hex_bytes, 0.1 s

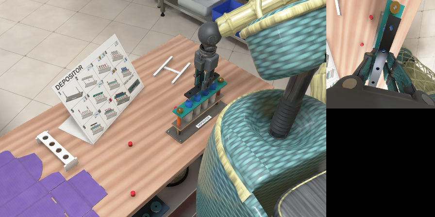R 178 881 1000, 0 100 0, 71 0 -71, 26. Base. Camera 1106, 1 72 69, 100 -2 0

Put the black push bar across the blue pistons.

7FD7FE8287F5809801FFF800800800
